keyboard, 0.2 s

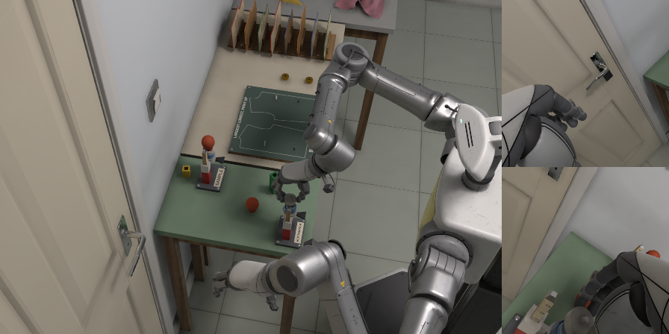R 124 1431 1000, -2 100 -3, -97 -1 23, 28, tips 15 27 134, 26 71 135, 7 72 135, -11 46 60. L 4 1192 582, 0 100 0, 92 0 -38, 104, tips 9 10 133, 25 -112 135, 6 -113 135, -11 -113 131. Base. Camera 1566, 1 79 61, 100 -1 0

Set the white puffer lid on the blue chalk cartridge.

R> d2 f4 s1 x15
